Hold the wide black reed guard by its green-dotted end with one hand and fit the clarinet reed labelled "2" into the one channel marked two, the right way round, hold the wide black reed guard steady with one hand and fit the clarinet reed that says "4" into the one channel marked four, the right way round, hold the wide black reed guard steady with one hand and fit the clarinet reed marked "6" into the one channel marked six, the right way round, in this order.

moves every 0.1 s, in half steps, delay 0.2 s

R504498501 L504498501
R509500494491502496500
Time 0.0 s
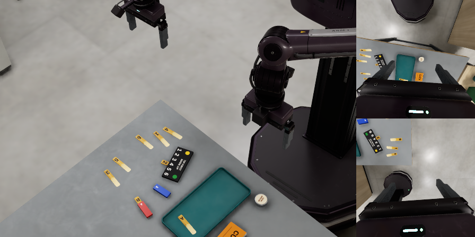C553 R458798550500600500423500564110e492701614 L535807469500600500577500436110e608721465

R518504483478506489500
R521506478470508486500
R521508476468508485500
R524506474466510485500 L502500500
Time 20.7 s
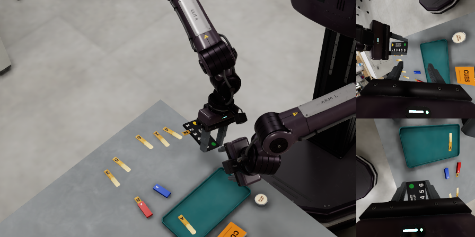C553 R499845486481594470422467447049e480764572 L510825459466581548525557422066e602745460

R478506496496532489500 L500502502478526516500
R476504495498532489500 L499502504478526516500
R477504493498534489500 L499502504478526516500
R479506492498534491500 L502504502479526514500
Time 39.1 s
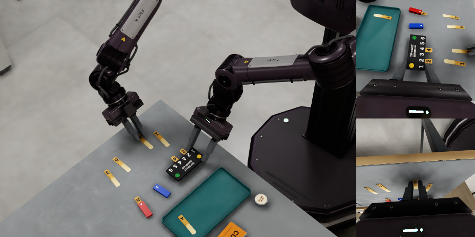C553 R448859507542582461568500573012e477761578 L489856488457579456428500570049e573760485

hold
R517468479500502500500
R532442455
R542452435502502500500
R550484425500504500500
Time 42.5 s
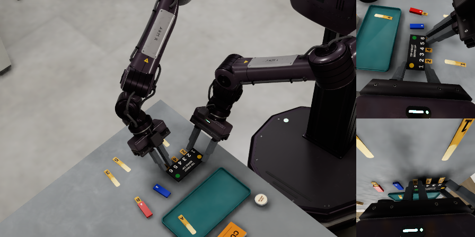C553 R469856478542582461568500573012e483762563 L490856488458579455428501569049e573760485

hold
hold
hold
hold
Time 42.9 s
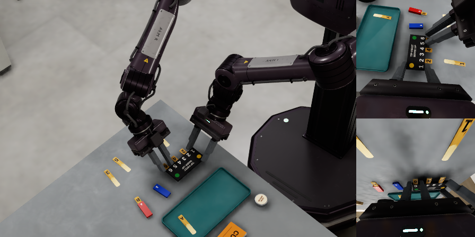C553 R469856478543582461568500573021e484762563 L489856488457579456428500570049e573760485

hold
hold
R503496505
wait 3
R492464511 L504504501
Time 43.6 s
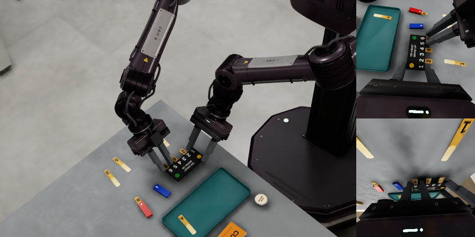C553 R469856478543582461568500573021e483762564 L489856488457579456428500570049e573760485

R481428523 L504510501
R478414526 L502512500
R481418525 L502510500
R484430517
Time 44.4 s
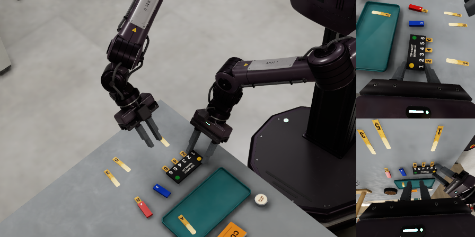C553 R462833484542582461568500573021e478746573 L489859488457579456428500570049e573762485

hold
hold
hold
hold
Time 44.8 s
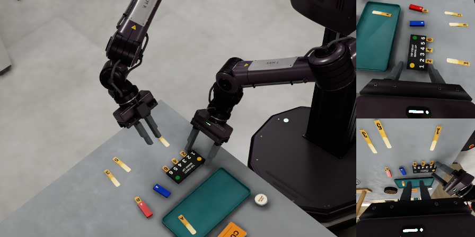C553 R462832484543582461568500573021e478746573 L490859488458579456428500570066e573762485

R504498501 L508460510
L517420518
L525406519
L526410522
L521422519
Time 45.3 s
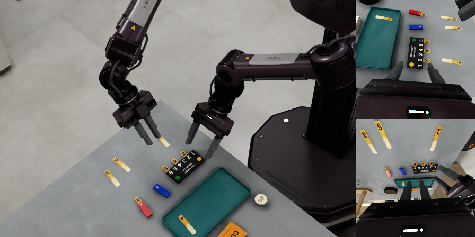C553 R462833484543582461568500573021e478746573 L492848491457579456428500570066e575755481

L517442516e500468498
L511468508
L504488503
hold
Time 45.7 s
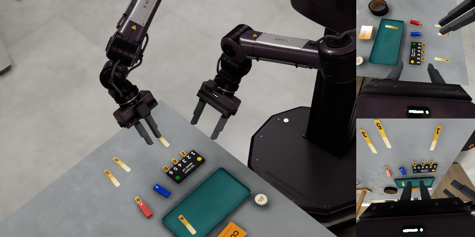C553 R462832484543582461568500573021e478746573 L496834494457579456428500570066e576748480

hold
hold
hold
L504498501
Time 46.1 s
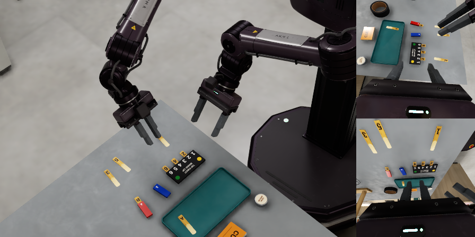C553 R462833484543582461568500573021e478746573 L496833494458579456428500570066e576748480

hold
hold
hold
hold
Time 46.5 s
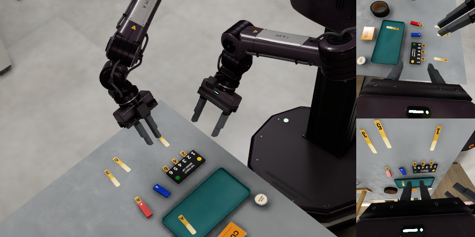C553 R462832484543582461568500573021e478746573 L496833494458579456428500570066e576748480

hold
hold
hold
hold
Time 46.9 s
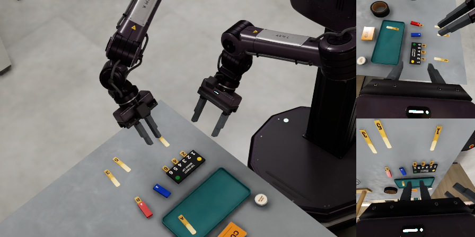C553 R462832484543582461568500573021e478746573 L496833494458579456428500570066e576748480

done
